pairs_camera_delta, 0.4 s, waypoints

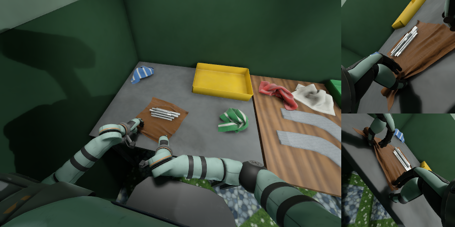R -33 159 603, 3 46 89, 3 -89 46, 27, tips 13 20 104, 18 59 105, 3 59 105. L -164 82 662, 10 44 89, -37 85 -38, 27, tips 13 -20 105, 18 -59 105, 3 -59 105. Base. Head 14 49. Camera 1382, -2 -58 -81

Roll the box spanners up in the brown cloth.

R: position x=+7 y=-21 z=-21 rotation rx=-0.3 ry=+0.0 rz=+0.0 grip=+1 thumb thumb_x=+0 thumb_y=+0 thumb_z=+0 index index_x=+0 index_y=+1 index_z=+1 middle middle_x=+0 middle_y=+0 middle_z=+0 | L: position x=+0 y=-20 z=-21 rotation rx=-0.6 ry=-0.6 rz=-0.2 grip=+1 thumb thumb_x=+0 thumb_y=+0 thumb_z=+0 index index_x=+0 index_y=+0 index_z=+0 middle middle_x=+0 middle_y=+0 middle_z=+0 | base forward=+0 left=+0 turn_left=+0.0 | head pan=-0.1 tilt=+0.0
